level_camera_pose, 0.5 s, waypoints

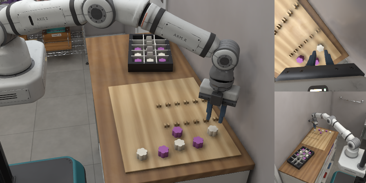R 240 644 773, 0 100 0, 91 0 -42, 27. Base. Camera 723, -1 57 82, 100 1 0
R560661443500600500591500458027 B500500500

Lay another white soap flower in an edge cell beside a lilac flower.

R560671443500600500591500458046
